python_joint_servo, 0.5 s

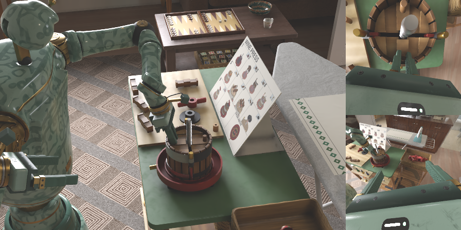R joints 9 56 78 136 -105 121 -52, 298 -379 451, 77 51 -38, 61 -75 26, 110. L joints 100 32 -99 114 -140 94 54, 493 102 157, 31 -2 -95, -5 -100 1, 12. Torso joints 281. Base. Camera 636 -1128 1172, -9 80 -60, 100 10 -3
right.servo_j([0.150, 0.977, 1.357, 2.369, -1.830, 2.105, -0.915])
right.gripper.move(0.110)
left.servo_j([1.743, 0.567, -1.721, 1.994, -2.442, 1.645, 0.941])
left.gripper.move(0.012)
torso.move(0.281)
base.move(0.000, 0.000, 0.000)

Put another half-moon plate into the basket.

left.servo_j([1.739, 0.563, -1.726, 1.994, -2.450, 1.644, 0.946])
left.gripper.move(0.022)
